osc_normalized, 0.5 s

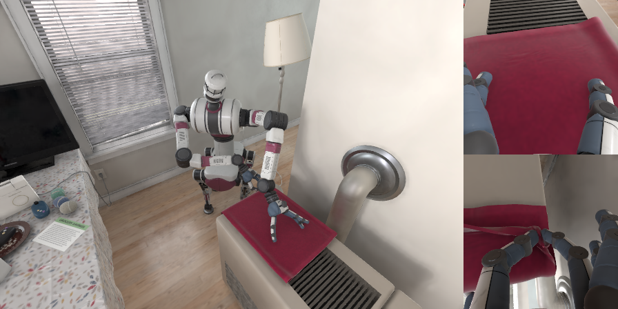R 480 321 672, 27 66 -70, -90 43 5, 0, tips 0 -10 144, 23 77 146, 0 6 148, -23 78 145. L 826 470 756, 69 49 -53, 55 -83 -7, 126, tips 0 76 145, 23 -97 134, 0 -74 146, -23 -102 129. Camera 1455 346 1615, -80 -16 -57, -18 98 -3

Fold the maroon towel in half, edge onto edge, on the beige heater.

[0.012, -0.040, 0.084, 0.000, 0.000, 0.000, 1.00, 0.000, 0.000, 0.000, 0.000, 0.000, 0.000, 0.000, 0.000, 0.000, 0.000, 0.000, 0.000, 0.037, 0.024, -0.085, 0.000, 0.000, 0.000, -1.00, 0.000, 0.000, 0.000, 0.000, -0.004, -0.003, 0.000, 0.000, 0.000, 0.000, 0.000, 0.000]
